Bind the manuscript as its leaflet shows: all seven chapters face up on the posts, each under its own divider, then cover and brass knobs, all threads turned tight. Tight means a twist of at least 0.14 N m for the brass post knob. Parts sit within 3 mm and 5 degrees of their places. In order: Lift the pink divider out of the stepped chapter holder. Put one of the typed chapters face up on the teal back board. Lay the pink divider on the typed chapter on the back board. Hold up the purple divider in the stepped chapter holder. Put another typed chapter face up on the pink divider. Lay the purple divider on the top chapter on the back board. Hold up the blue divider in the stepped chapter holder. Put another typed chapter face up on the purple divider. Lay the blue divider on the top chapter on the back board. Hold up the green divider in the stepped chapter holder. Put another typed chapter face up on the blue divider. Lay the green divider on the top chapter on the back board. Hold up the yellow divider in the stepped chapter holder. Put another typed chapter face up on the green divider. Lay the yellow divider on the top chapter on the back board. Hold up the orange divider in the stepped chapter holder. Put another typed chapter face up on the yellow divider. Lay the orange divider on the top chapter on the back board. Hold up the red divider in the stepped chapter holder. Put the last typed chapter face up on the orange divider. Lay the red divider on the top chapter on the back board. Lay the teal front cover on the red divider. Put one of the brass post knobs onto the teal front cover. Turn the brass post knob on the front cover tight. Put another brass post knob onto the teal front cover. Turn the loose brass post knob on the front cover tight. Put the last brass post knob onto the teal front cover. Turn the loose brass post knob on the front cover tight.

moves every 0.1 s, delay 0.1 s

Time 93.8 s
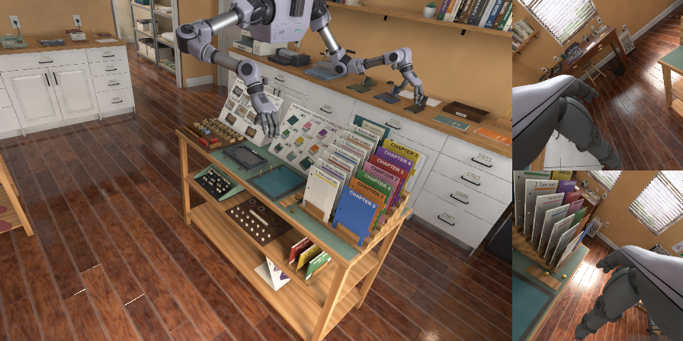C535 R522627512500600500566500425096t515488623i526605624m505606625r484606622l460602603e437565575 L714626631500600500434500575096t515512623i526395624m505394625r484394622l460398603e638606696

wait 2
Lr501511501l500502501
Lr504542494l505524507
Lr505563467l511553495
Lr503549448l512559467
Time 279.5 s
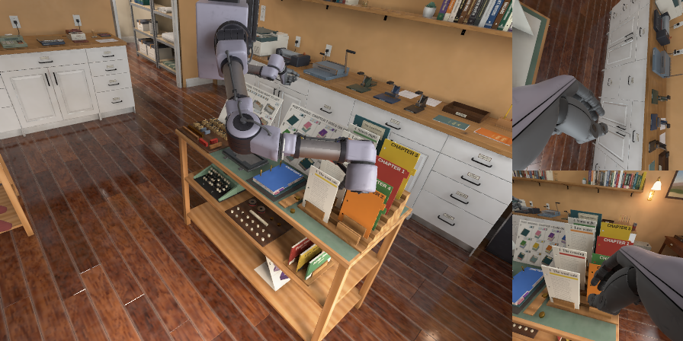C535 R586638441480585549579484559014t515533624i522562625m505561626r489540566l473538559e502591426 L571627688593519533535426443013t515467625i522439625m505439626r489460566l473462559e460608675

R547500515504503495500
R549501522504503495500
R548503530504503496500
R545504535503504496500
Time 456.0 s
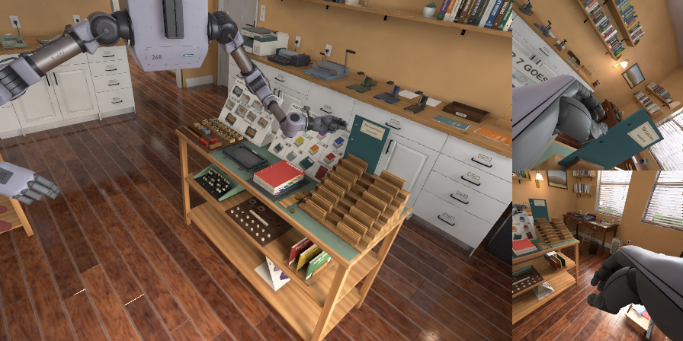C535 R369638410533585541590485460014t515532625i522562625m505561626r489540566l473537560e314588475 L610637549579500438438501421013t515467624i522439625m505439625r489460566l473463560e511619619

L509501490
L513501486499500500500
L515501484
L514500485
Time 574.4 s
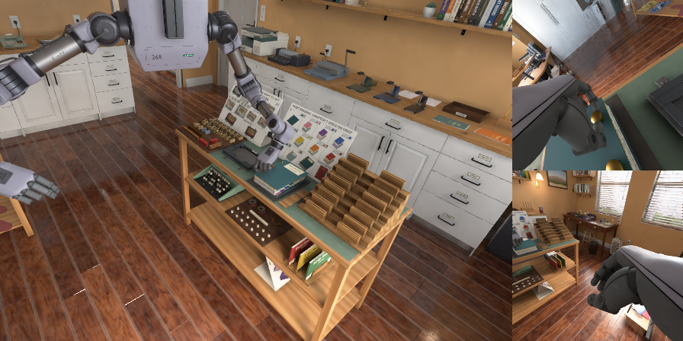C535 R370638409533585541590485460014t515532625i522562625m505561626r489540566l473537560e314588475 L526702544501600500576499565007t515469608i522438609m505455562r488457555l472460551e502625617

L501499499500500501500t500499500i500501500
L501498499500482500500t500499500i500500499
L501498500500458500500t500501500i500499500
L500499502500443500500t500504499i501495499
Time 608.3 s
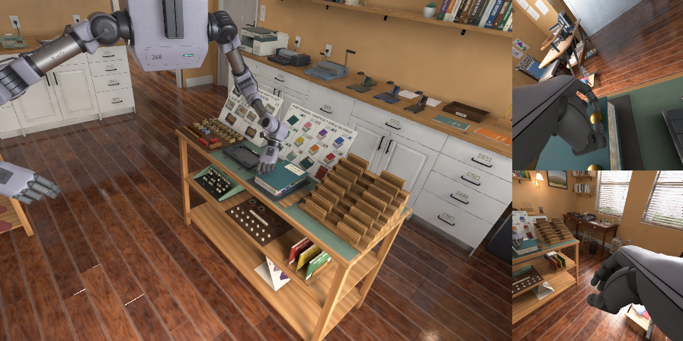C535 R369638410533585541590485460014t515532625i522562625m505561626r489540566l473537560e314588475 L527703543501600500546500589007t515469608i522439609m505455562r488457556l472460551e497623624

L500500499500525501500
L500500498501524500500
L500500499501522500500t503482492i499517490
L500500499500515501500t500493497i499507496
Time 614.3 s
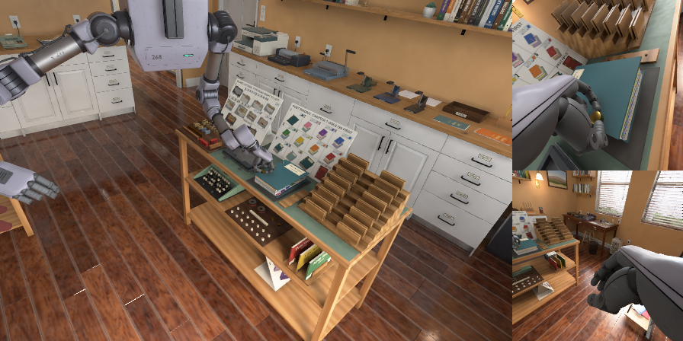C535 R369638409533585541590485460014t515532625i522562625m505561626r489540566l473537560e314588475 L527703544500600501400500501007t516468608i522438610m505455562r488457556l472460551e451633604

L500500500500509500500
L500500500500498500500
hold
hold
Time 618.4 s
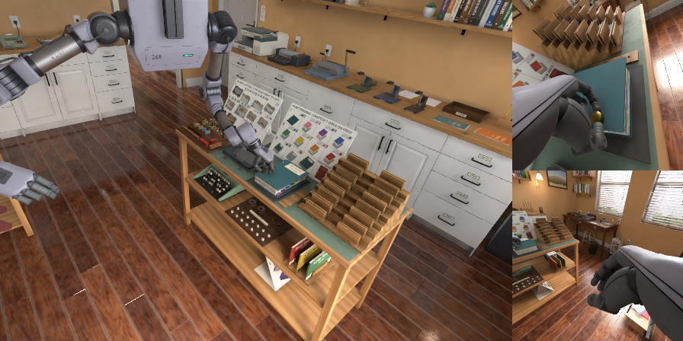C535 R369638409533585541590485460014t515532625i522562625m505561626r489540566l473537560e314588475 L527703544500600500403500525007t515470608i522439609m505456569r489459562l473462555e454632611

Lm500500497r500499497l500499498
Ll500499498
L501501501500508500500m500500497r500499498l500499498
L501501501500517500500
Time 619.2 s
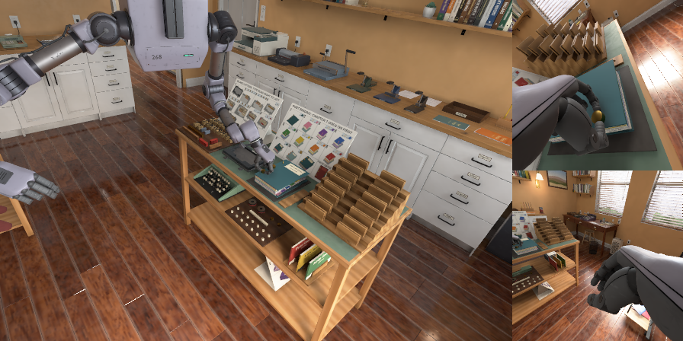C535 R369638410533585541590485460014t515532625i522562625m505561626r489540566l473537560e314588475 L528703544500600500414500551007t517470608i522439609m505456563r488457557l472460551e458630617

L501500500500519501500
L501500500500514501500
L500500500500500500500
Lt498477488
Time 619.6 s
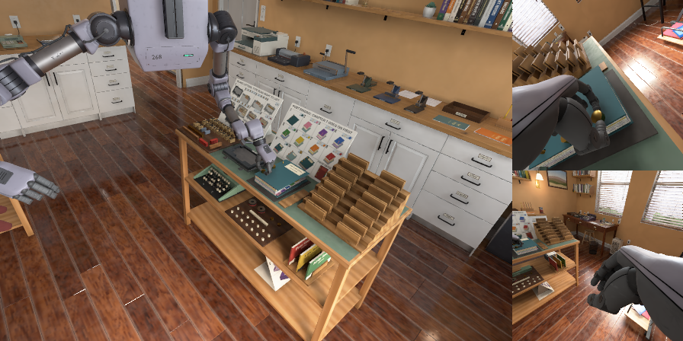C535 R370638410533585541590485460014t515532625i522562625m505561626r489540566l473537560e314588475 L528703544500600500431500572007t519469608i522439610m505455563r488457556l472460551e464628622

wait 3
Lt500478489i498520487
Lt499489496i499511495
Lt500501500i500501500
Li500499500
Lt500501500
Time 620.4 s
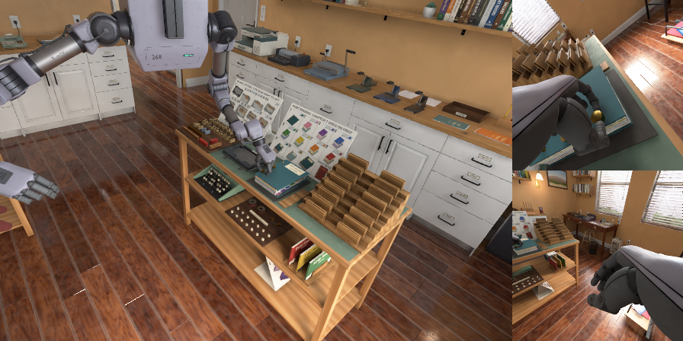C535 R369638409533585541590485459014t515532625i522562625m505561626r489540566l473537560e314588475 L528703544501600500428500569008t518470609i522439610m505455563r488457556l472460551e462628621

Li500499500
Lt500501500i500498500
Lt500505500i501494500m500500501r500501501l500500501
Lt498509500i501490500m500501505r500502504l500501504
Li501491500m500502507r500503507l501503505
Lt498502500i501494500m500501507r500502507l501502506
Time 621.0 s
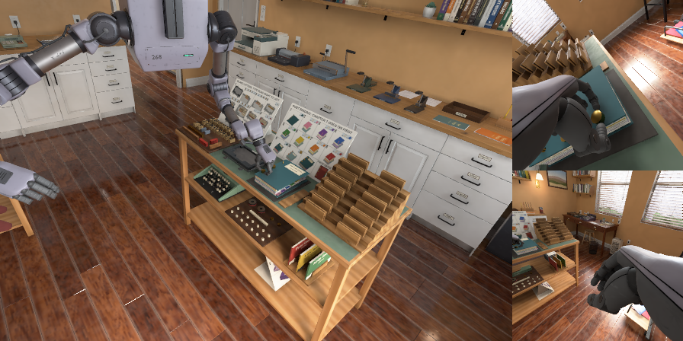C535 R369638409533585541590485459014t515532625i522562625m505561626r489540566l473537560e314588475 L528703544500600500428500569014t518474609i523434610m505455563r488457557l472460551e463628621

Lm500500506r500501505
Lm500499504r500500503l500500503
L500496500
L500490500i500501500m500500501
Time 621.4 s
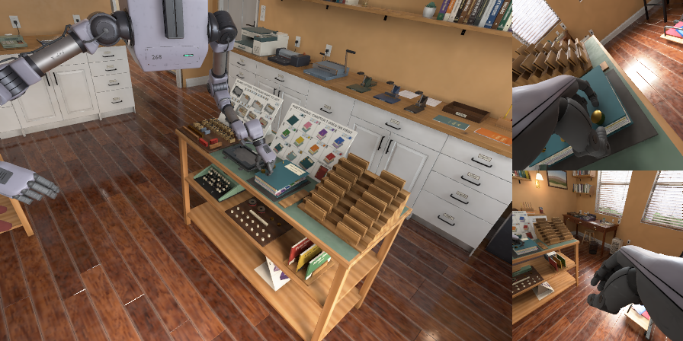C535 R369638409533585541590485459014t515532625i522562625m505561626r489540566l473537560e314588475 L528703544500600500428500569022t516478609i523427609m505457573r489460565l473462558e463628622

L500481499i500502500m500500501l500500501
L501472499500501500500t500501500i500501500
L508469496501508501500t500498499i500503500
L517471492501517501500i500502499
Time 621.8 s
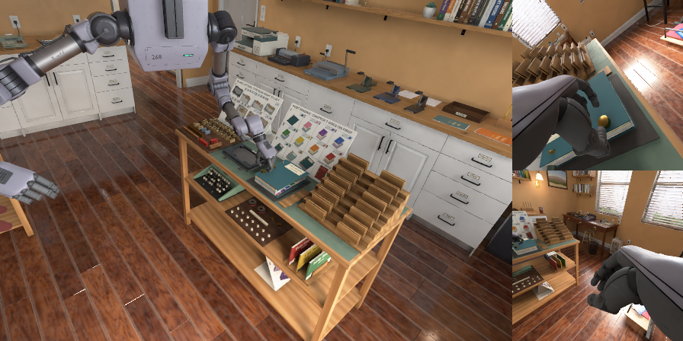C535 R369638409533585541590485459014t515532625i522562625m505561626r489540566l473537560e314588475 L528696544501600500428500570021t516478609i523428609m505456574r489460566l473462560e463627624

L527474486502527502500t500491497i499509497m500500498r500500498l500500498
L531475484502534502500t499500500i500500501m500500501r500500501l500501500
L529478485502532502500t500496499i499505499m500500499r500500499l500500499
L521481489501526501500t500504502i500497502m500500501r500500501l500500501
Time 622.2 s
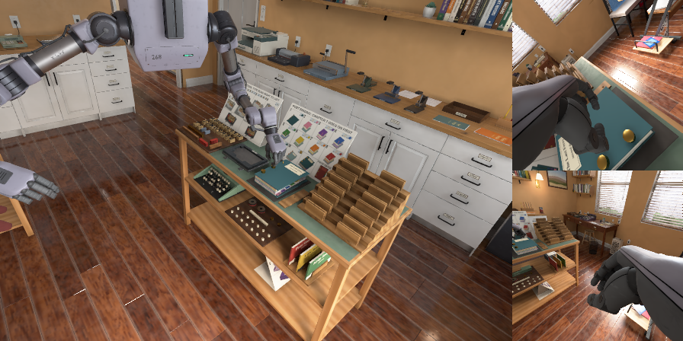C535 R369638409533585541590485460014t515532625i522562625m505561626r489540566l473537560e314588475 L537685539499600503457497590013t516473607i523434608m505456573r489460565l473462559e488622629

L516479490500524501500i500498501
L517472490500528501500t500503501
L517468491500527501500
L513471492500523501500
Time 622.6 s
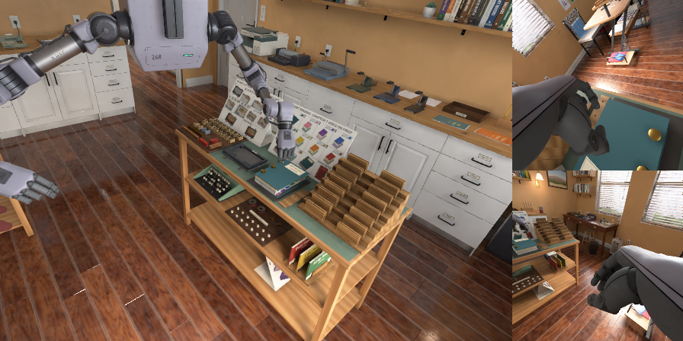C535 R369638410533585541590485460014t515532625i522562625m505561626r489540566l473537560e314588475 L545675535500600504494496600017t516476609i523431610m505456574r489460566l473462560e512612630

L508471494500521501500
L508463494499525501500
L509454494498528501500
L506450495497528501500
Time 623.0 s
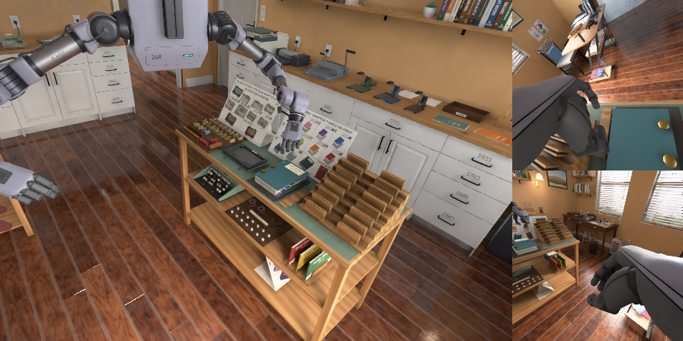C535 R369638409533585541590485460014t515532625i522562625m505561626r489540566l473537560e314588475 L549662532501600504529496596017t516476609i523431610m505456574r489460566l473462560e531595627

L502458497498522501500
L501470498499516501500
L501484499499509501500
hold
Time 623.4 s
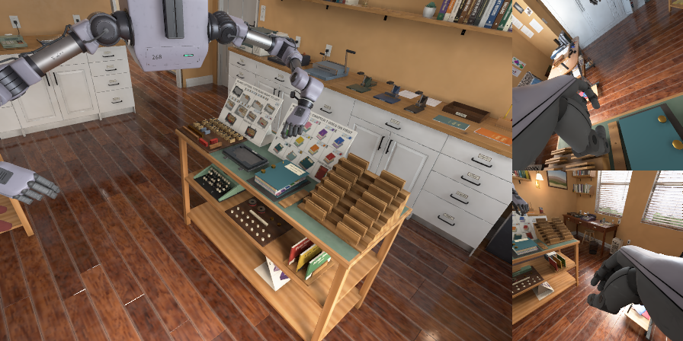C535 R370638410533585541590485460014t515532625i522562625m505561626r489540566l473537560e314588475 L551644530501600501559499581017t516476609i523431610m505456574r489460566l473462560e543576623

L500499500
hold
L500500500
B500502499
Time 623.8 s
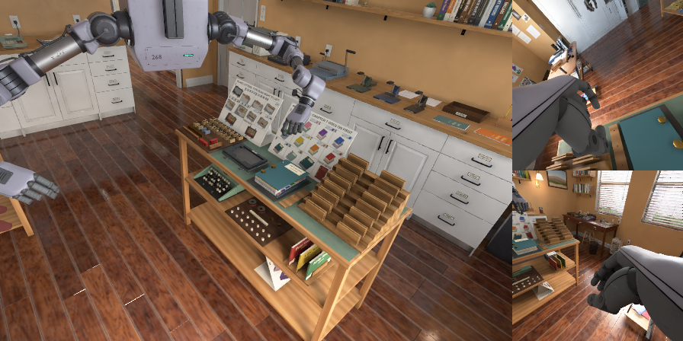C535 R369638410533585541590485459014t515532625i522562625m505561626r489540566l473537560e314588475 L550643530501600500561500579017t516476609i523431610m505456574r489460566l473462560e544575622

B499507496
B497515492
B495523487
B494531482
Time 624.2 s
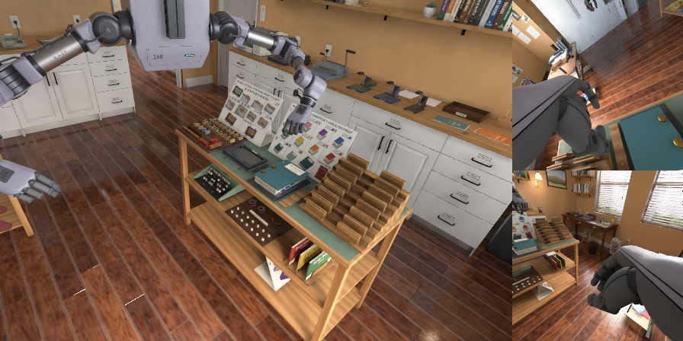C535 R370638411533585541590485459014t515532625i522562625m505561626r489540566l473537560e315588478 L552643530500600500561500579017t516476609i523431610m505456574r489460566l473462560e547575623

B493538478
B492545475
B491551472
B490555469
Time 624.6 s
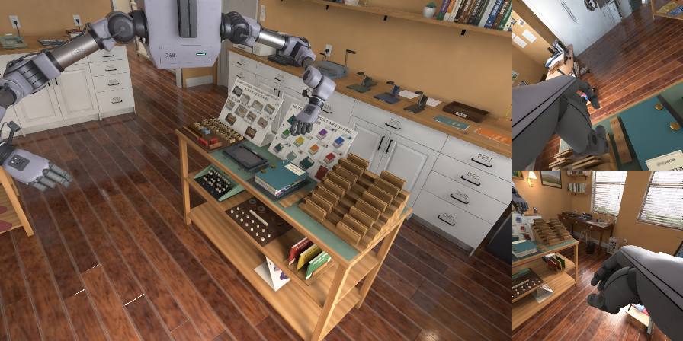C535 R372638425535585539587485453014t515532625i522562625m505561626r489540566l473537560e322588494 L562643532500600500566500575017t516476609i523431610m505456574r489460566l473462560e562575625

B490559467
B489564464
B489569461
B488571460
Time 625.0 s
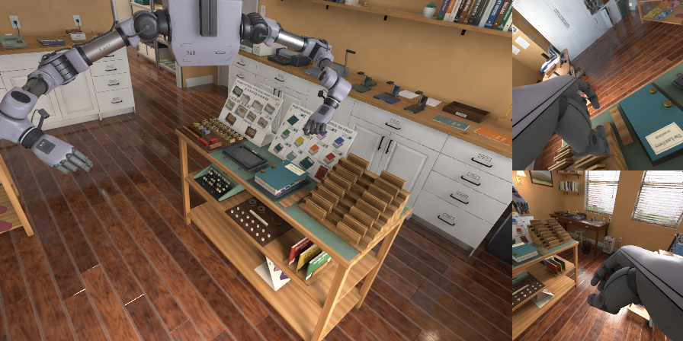C535 R379638446539585535582485445014t515532625i522562625m505561626r489540566l473537560e336588520 L578643535500600500573500568017t516476609i523431610m505456574r489460566l473462560e587575627

B488572459
B488573459
B488573459
B488572460
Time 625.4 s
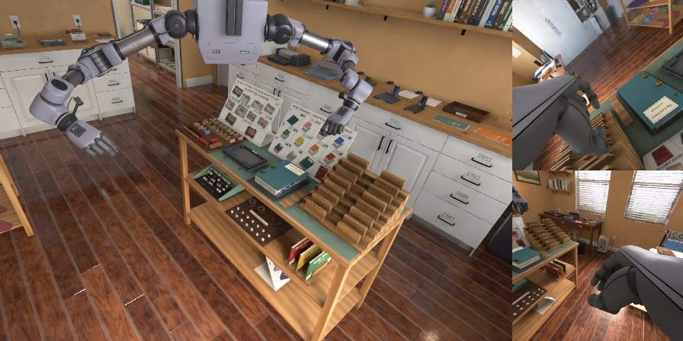C535 R389638471543585530575485435014t515532625i522562625m505561626r489540566l473537560e355588549 L597643535501600500581499559017t516476609i523431610m505456574r489460566l473462560e617575626

B488571460
B489568461
B489564464
B489561465
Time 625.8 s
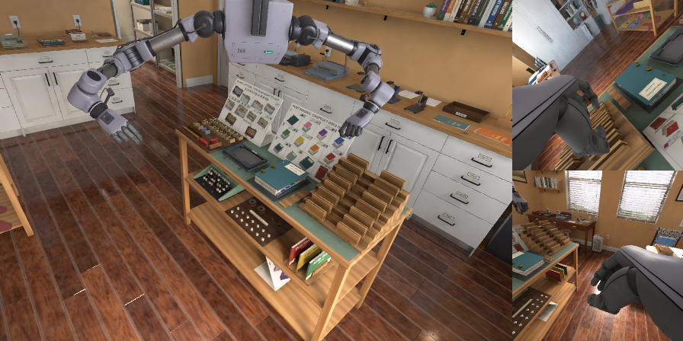C535 R403638494546585525567485427014t515532625i522562625m505561626r489540566l473537560e377588576 L617643534501600500587499549017t516476609i523431610m505456574r489460566l473462560e647575621

B490557468
B491550472
B492544476
B493538478
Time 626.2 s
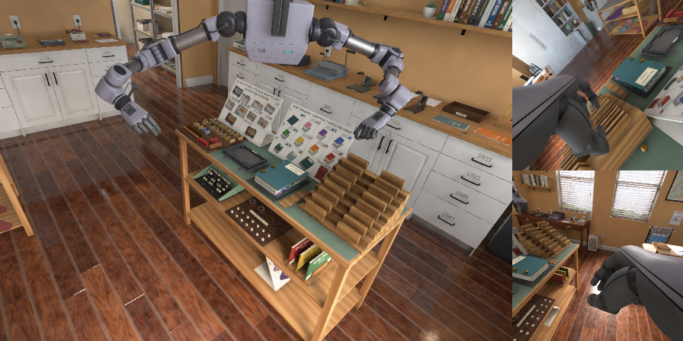C535 R416638511548585521560485421014t515532625i522562625m505561626r489540566l473537560e398588595 L632643531501600500591499541017t516476609i523431610m505456574r489460566l473462560e670575615

B495531482
B496523487
B497516491
B498508495
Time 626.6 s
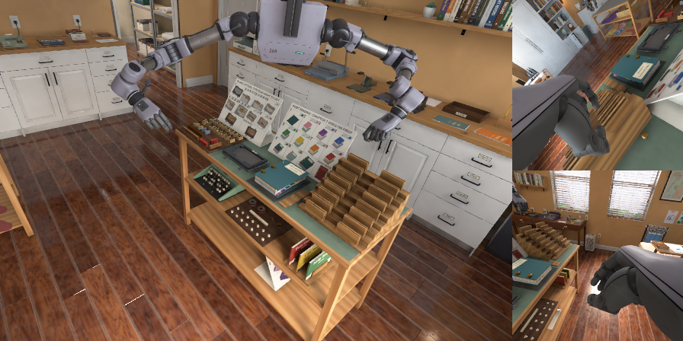C535 R423638521549585518555485418014t515532625i522562625m505561626r489540566l473537560e410588605 L641643528501600500593499536017t516476609i523431610m505456574r489460566l473462560e683575610

hold
hold
hold
hold
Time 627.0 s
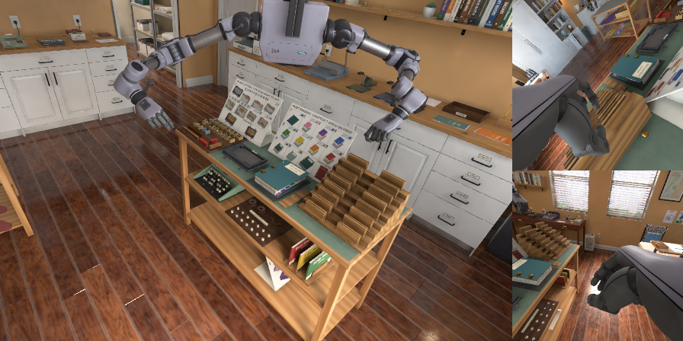C535 R424638522549585518555485418014t515532625i522562625m505561626r489540566l473537560e412588607 L641643528500600500594500535017t516476609i523431610m505456574r489460566l473462560e685575610

L506502505501500500500
L512506510502500501500
L520515515504500502500
L524525518505499503500
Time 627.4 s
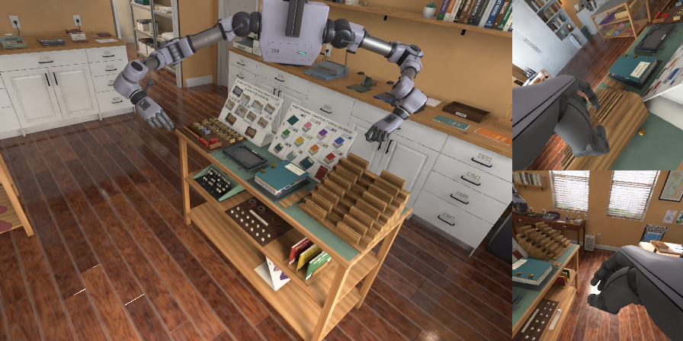C535 R424638522550585518555485418014t515532625i522562625m505561626r489540566l473537560e412588607 L644644530500600501594499535017t516476609i523431610m505456574r489460566l473462560e687568609

L522535518506499503500
L519542514507499502500
L515551512507499502500
L514557510507499503500
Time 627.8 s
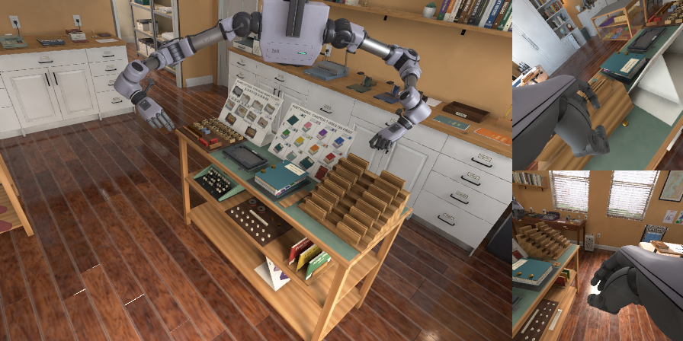C535 R424638522550585518555485418014t515532625i522562625m505561626r489540566l473537560e412588607 L653658537496599510593500536018t516476609i523431610m505456574r489460566l473462560e684579613

L513558509508500503500
L511557509508500502500
L508545507506500501500
L506533505504500500500
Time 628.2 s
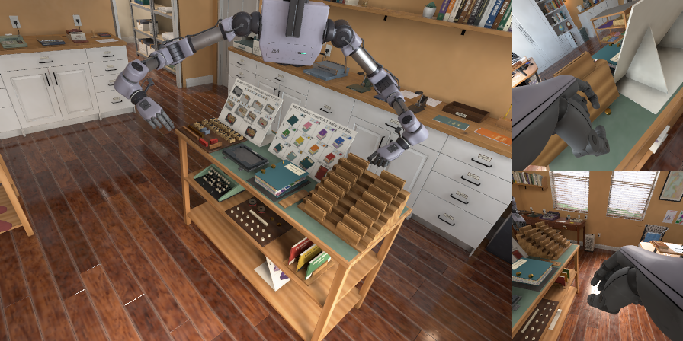C535 R424638522549585518555485418014t515532625i522562625m505561626r489540566l473537560e412588607 L659681541491598520593501537018t516476609i523431610m505456574r489460566l473462560e669607611

L504518502502500500500
hold
hold
L500500499
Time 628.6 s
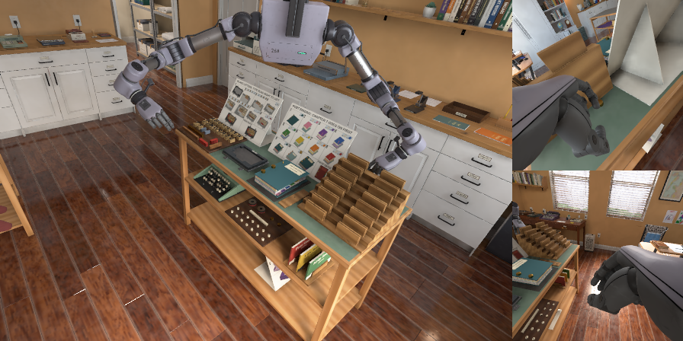C535 R424638522550585518555485418014t515532625i522562625m505561626r489540566l473537560e412588607 L660690543489597524593501537018t516476609i523431610m505456574r489460566l473462560e663613607

hold
hold
Lt503498501i500497502m500500501
Lt523487503i501483508m500501515r500501507l500500501
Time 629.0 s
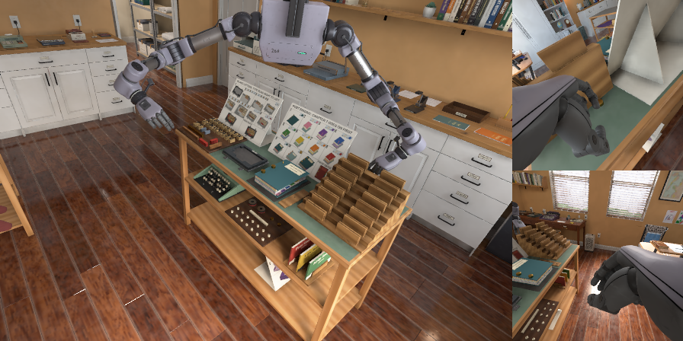C535 R424638522550585518555485418014t515532625i522562625m505561626r489540566l473537560e412588607 L660690543490597524593500537018t516476609i523431610m505456574r489460566l473462560e663614607

Lt543467496i504457506m500471545r500492534l501501513
Lt544449482i506439490m500418543r497450553l496478539
Lt522441468i505452483m500399512r492406530l487435537
Lt494450469i503475485m500427485r491407494l483419510
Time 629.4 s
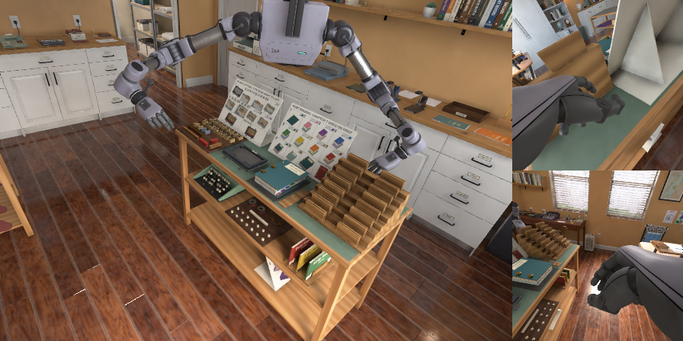C535 R424638522550585518555485418014t515532625i522562625m505561626r489540566l473537560e412588607 L660690543490597524593500537032t566436600i528375612m505402627r487432616l472453591e663614607

Lt487471481i501489490l488443488
Lt491490495i501496496m500494495
Lt496503505i499505506m500520511r501506505l500498498
Lt494511513i498516514m500576514r505553522l505523513
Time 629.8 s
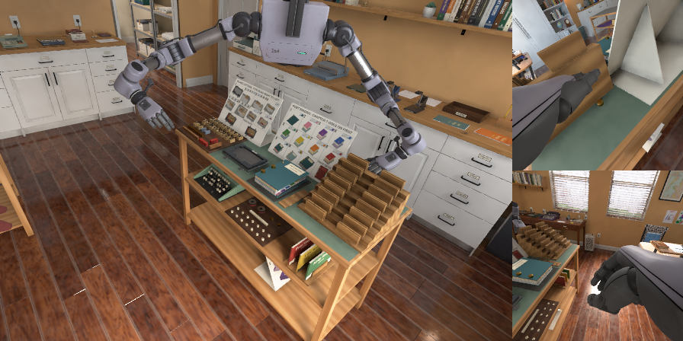C535 R424638522550585518555485418014t515532625i522562625m505561626r489540566l473537560e412588607 L660690543490597524593500537027t558398576i530359599m505354609r480357599l457382590e663614607

Lt486517516i497522517m500602475r509596499l514565507
Lt479519512i498521514m500576441r507589455l516577472
Lt483511505i498514508r503548442l510551451
Lt491506501i499509504r500510464
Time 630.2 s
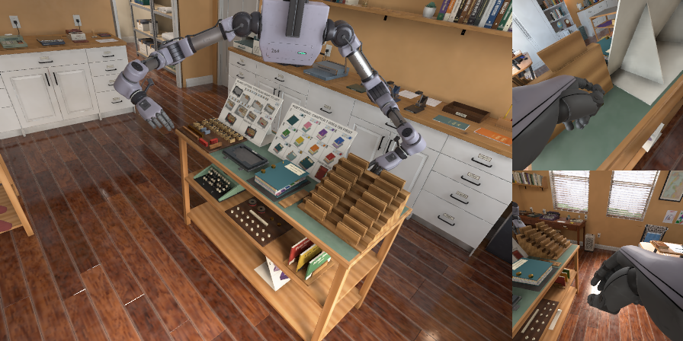C535 R424638522550585518555485418014t515532625i522562625m505561626r489540566l473537560e412588607 L660690543490597524593500537000t539416593i527383619m505460577r489461583l473460582e663614607

Lt497504503m500499494
Lt498503502r500499494l500500496
L498503499l500500498
L494508497
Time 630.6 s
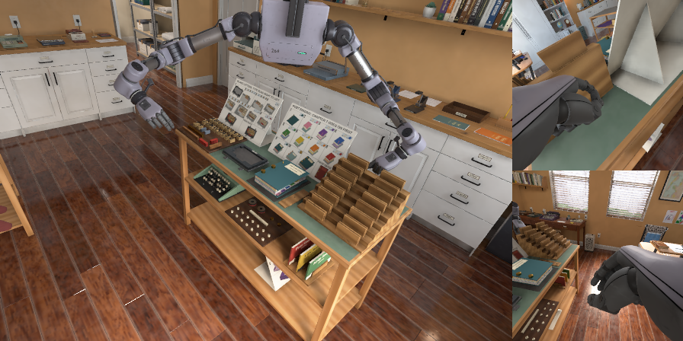C535 R424638522550585518555485418014t515532625i522562625m505561626r489540566l473537560e412588607 L660690543490597524593500537000t533421595i526390621m505459564r489463560l473464555e663614607

L488517493
L481528490501500500500
L479531489
L483526491
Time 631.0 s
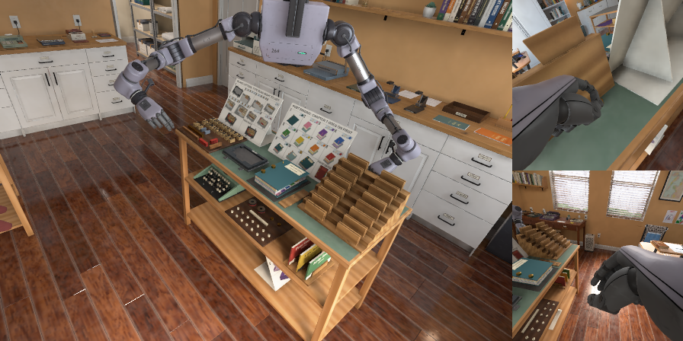C535 R424638522550585518555485418014t515532625i522562625m505561626r489540566l473537560e412588607 L654699540489596525593501538000t533422595i526390621m505459564r489462559l473464554e656619602

L491519495
L497515498
L499513499
L500511499
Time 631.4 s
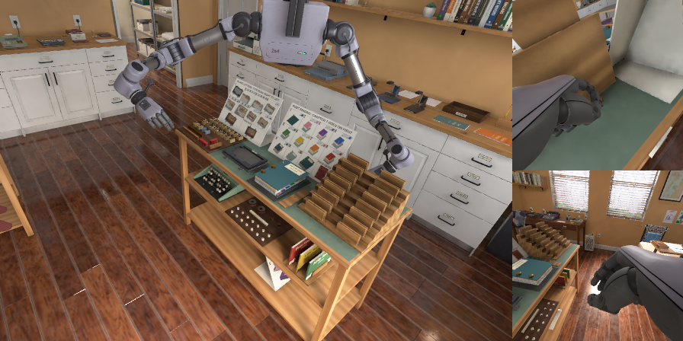C535 R424638522550585518555485418014t515532625i522562625m505561626r489540566l473537560e412588607 L651707538490596525593500537000t533422595i526390621m505459564r489462559l473464554e648623595

L500509500
hold
hold
hold
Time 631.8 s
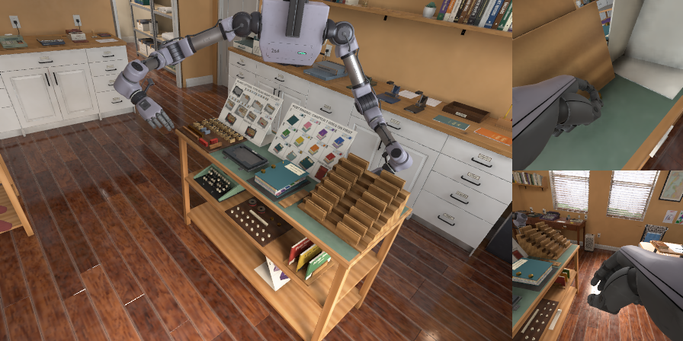C535 R424638522550585518555485418014t515532625i522562625m505561626r489540566l473537560e412588607 L651710538490596524593500537000t533422595i526390621m505459564r489462559l473464554e646624592

hold
L500501500
hold
L499501500
L499501500
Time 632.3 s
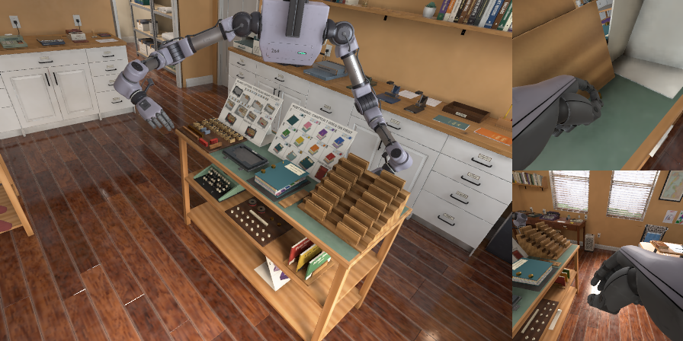C535 R424638522550585518555485418014t515532625i522562625m505561626r489540566l473537560e412588607 L651710538490596524593500537000t533422595i526390621m505459564r489462559l473464554e646624592

L499502501
L501502501
L502502502
L504502503500500499500
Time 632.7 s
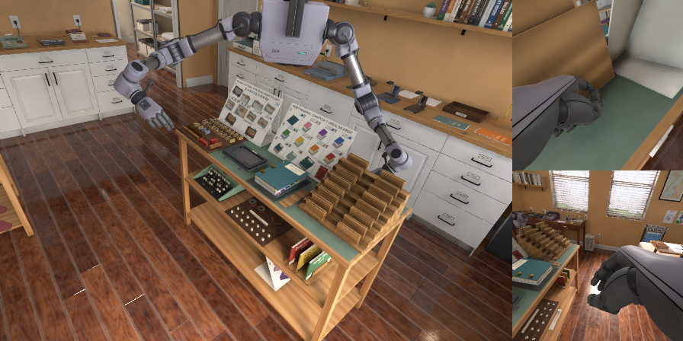C535 R424638522550585518555485418014t515532625i522562625m505561626r489540566l473537560e412588607 L651711538490596524593500537000t533422595i527389621m505459564r489462559l473464554e646624592

L505501503i500502501
L507501504
L508501505i500504502
L508502505i499505502
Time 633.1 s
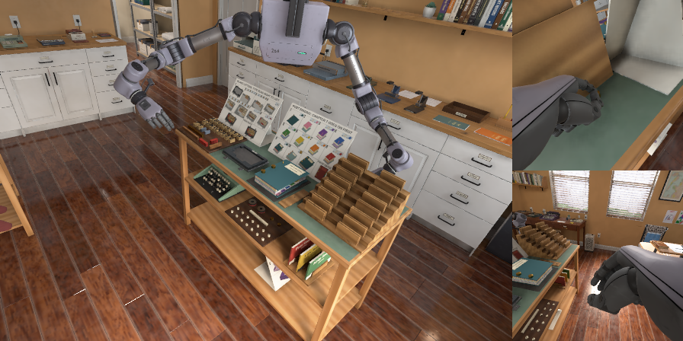C535 R424638522550585518555485418014t515532625i522562625m505561626r489540566l473537560e412588607 L653711539490597524593500538000t533422595i527386620m505459564r489462559l473464554e647623592

L509502505i499506503
L509502505
L509502505
L509502506i499509503
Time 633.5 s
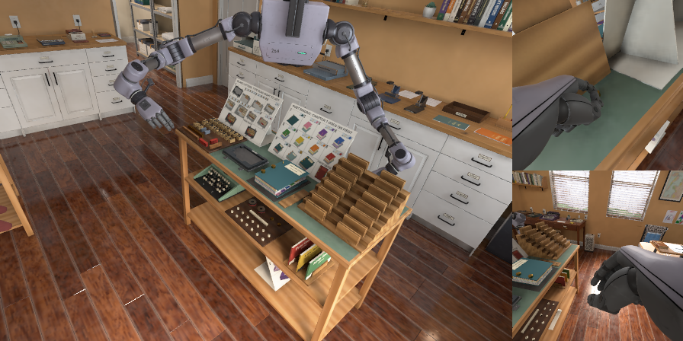C535 R424638522550585518555485418014t515532625i522562625m505561626r489540566l473537560e412588607 L656711540490597524593501538000t533422595i527386620m505459564r489462559l473464554e648622592

L509502506i499510503
L509502506
L509502506
L509502506i499510503
